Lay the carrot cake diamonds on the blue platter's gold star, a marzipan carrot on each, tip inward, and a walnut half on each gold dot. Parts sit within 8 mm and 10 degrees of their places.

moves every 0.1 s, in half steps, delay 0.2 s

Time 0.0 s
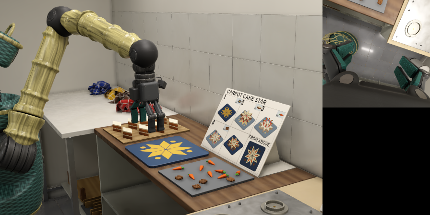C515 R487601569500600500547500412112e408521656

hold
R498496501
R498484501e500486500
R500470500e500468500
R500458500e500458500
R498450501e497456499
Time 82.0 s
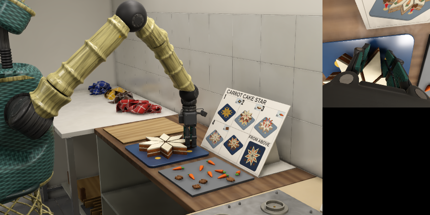C515 R529663707500600500507500400044e474518644

R481500499e495492496
R484498500
hold
hold
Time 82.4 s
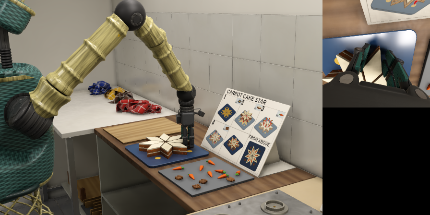C515 R525663706500600500507500400044e473516644

hold
hold
R505474501
R510448497
R504438475500498500500
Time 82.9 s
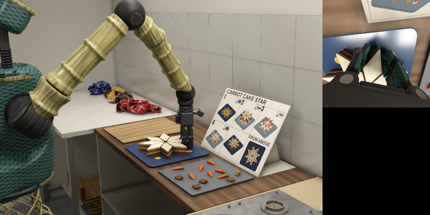C515 R525662706500600500507500400044e472515644

R495446447500496500490
R485466421500496500500e479468427
R479484406500496500500e481474421
R476496401500494500500e479476422
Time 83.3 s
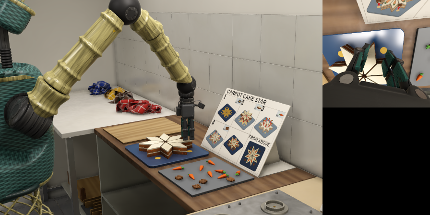C515 R526650699500600500509500400039e467508632

R473500400e479480427
R471506401498496501500e481484430
R471512401498494501500e481488435
R472520403e483492438
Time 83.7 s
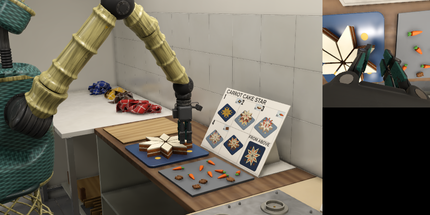C515 R520650677500600501512501401034e463504615

R473524405498496501500e486496443
R477526414498496501500e491500452
R479526427498496501500e493502460
R485522446e497502474
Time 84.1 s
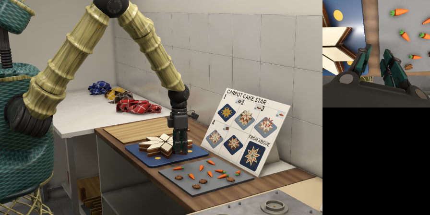C515 R515654656500600501515501401034e460503601

R491514464e498502485
R495506482
R498502497499498498500
hold
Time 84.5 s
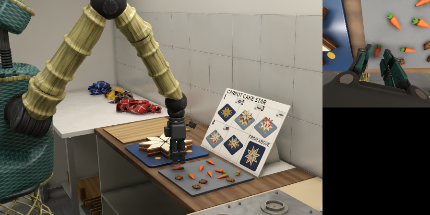C515 R512658645500600500517500401034e459503597

hold
R498516501498500501494
R496530500
R498532501
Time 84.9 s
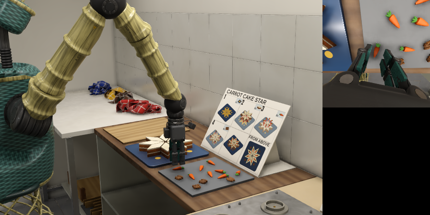C515 R512659645500600500518500402034e460504598

R498524501
R498512501
hold
hold
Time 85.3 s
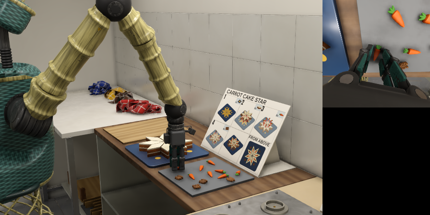C515 R511665645500600499518499402028e463506602

R500500500500500500485
hold
hold
hold
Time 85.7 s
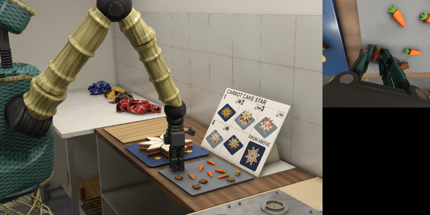C515 R512665645500600499518499402015e464506602

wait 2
R498484501
R499468505
R501452527500502500500e477484488
R504446551500504500500e480484505
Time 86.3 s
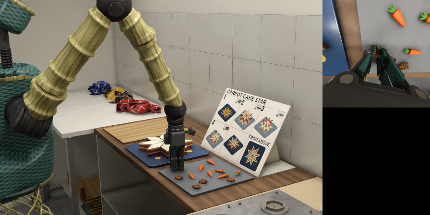C515 R512663645500600499518500402015e461504600

R507452572500504500500
R507462588500504500500
R507474597500504500500
R508482599500506500500
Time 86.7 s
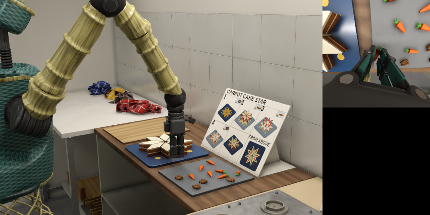C515 R512653657500600500515500401015e458501606

R510490598e515508563
R508494599503504501500
R508498599503506501500
R510500598502506499500
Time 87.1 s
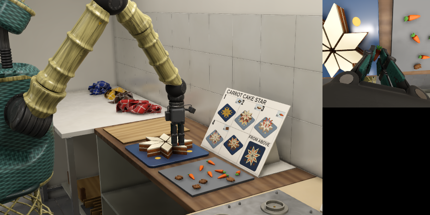C515 R514649679500600499512499401015e461502621

R508500590
R507500577500504500500
R506500554e509512536
R502500536
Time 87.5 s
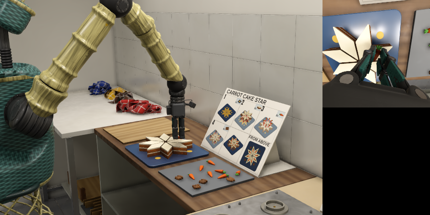C515 R516649699500600499508499400015e462505637

R501500518502500499500
hold
hold
hold
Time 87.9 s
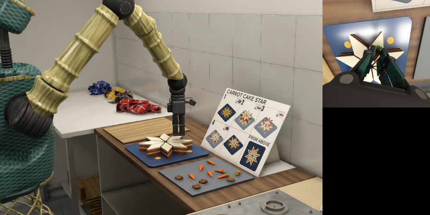C515 R516649706500600499507499400015e463506640

R499514498
R500530500
R500532500
R500524500500500500508
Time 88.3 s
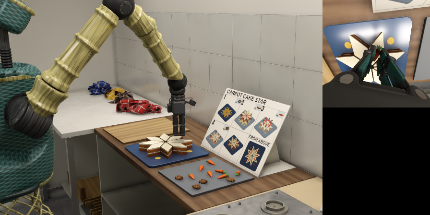C515 R516652706500600500507500400015e465508641

R497512499
hold
hold
hold
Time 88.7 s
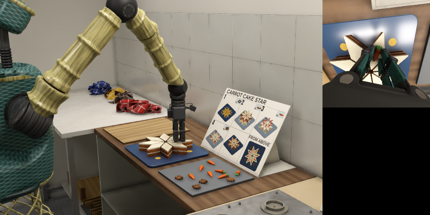C515 R516656706500600500507500400023e466509643

hold
R500484500
R501470497500498500500
R504468479500488500500
R511478459500476500511e507496436
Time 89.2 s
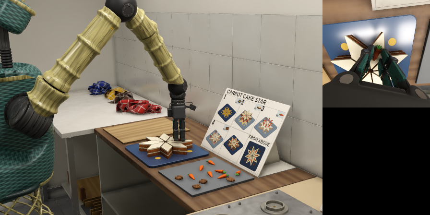C515 R516653706500600500508500400023e464507641

R517488444500468500500
R519494436500464500500
R519496436500464500500
R519498436500464500500
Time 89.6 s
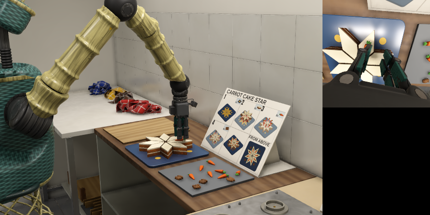C515 R520649694500600500530500404034e467507626

R518500435500464500500
R518502435500466500500e514518423
R518504435498466501500e514520423
R519504436498464501500e510522428
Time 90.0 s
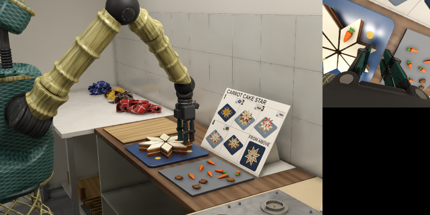C515 R524649680500600501554501416034e470510609

R519508436499464498500e506524430
R519510436499464498500
R517512437500464500500
R517514437500464500500
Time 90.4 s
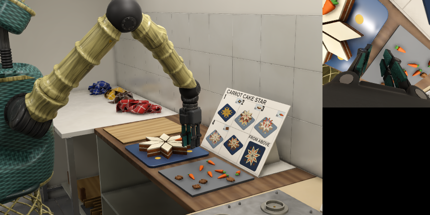C515 R528651666500600500575500434034e472516593

R517518437500466500500
R518518439497466499500e505532440
R517518444497468499500
R513518454500472500500
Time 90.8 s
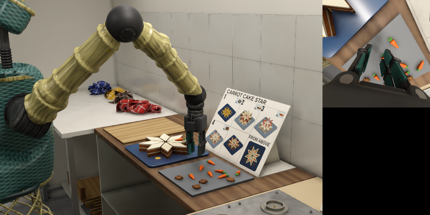C515 R533655652500600500590500456034e473523578

R510514465500478500500
R506508478499486498500
R501504490
hold
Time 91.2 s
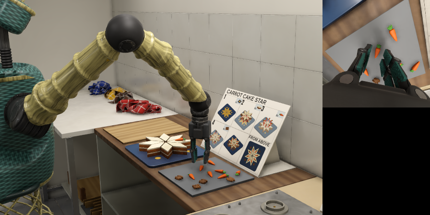C515 R535658644500600500596500472034e473528570

hold
hold
R501516502500500500494
R501534502
R500536500
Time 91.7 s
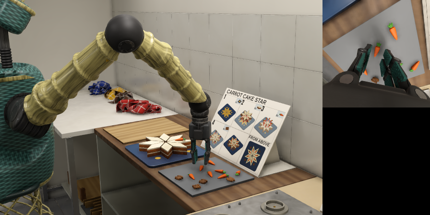C515 R535658643500600500596500473034e474528570

R500526500e513514502
R498512501
hold
hold
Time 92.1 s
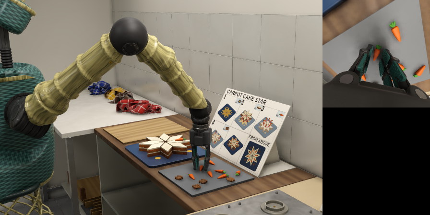C515 R536665643500600500596500473028e476531572

R498498501500500500485
hold
hold
hold
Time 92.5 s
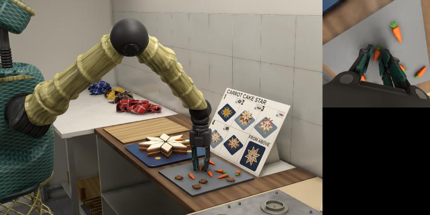C515 R536665643500600500596500473020e476531572

hold
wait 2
R500484500
R499468505
R489454529500506500500
